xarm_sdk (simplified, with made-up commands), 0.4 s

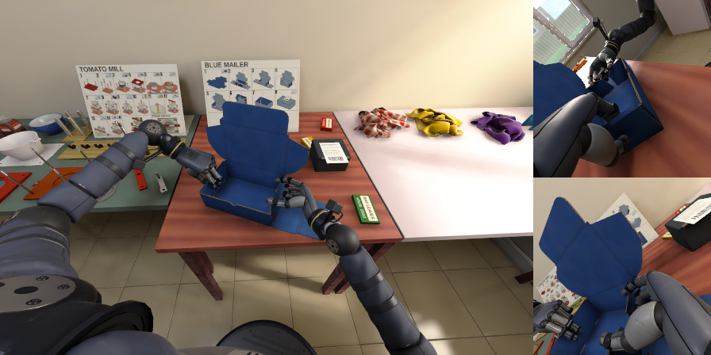R 485 98 73, 4 99 -16, 100 -4 3, 44, tips 22 8 125, 16 90 126, 6 44 73, -9 40 64, -21 40 58. L 476 312 45, 6 -22 -97, 4 98 -22, 5, tips 13 -42 120, 23 -61 125, 6 -62 125, -10 -41 51, -22 -42 51. Base. Camera 120 20 524, 66 19 -72, 28 -96 0
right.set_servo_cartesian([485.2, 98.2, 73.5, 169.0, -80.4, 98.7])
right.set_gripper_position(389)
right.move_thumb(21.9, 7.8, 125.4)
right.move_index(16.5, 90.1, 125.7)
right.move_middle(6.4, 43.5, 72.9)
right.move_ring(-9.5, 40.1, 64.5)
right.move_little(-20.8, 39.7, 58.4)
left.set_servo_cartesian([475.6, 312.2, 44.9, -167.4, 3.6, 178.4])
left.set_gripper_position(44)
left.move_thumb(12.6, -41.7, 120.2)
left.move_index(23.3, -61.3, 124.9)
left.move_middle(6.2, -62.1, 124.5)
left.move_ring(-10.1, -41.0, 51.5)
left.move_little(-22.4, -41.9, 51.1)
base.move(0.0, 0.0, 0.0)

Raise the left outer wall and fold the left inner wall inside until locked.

right.set_servo_cartesian([488.7, 99.1, 65.9, 172.6, -80.0, 95.2])
right.set_gripper_position(441)
right.move_thumb(15.1, 2.3, 124.8)
right.move_index(15.2, 90.9, 126.0)
right.move_middle(6.4, 43.6, 72.3)
right.move_ring(-9.5, 40.0, 63.9)
right.move_little(-20.6, 39.8, 58.4)
left.set_servo_cartesian([474.6, 312.3, 18.7, -173.0, -1.0, 177.9])
left.set_gripper_position(1)
left.move_thumb(15.6, -40.7, 120.2)
left.move_index(22.3, -57.3, 123.0)
left.move_middle(6.2, -58.1, 122.5)
left.move_ring(-10.2, -43.5, 56.6)
left.move_little(-21.8, -42.0, 51.4)
